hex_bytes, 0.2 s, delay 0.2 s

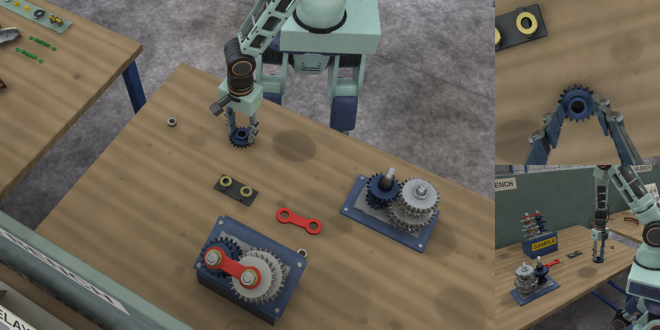R -18 1093 783, 0 100 0, -86 1 51, 50. Base. Camera 1131, 0 85 52, 100 0 0

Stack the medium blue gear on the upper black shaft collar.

800800800800800800A32800800800
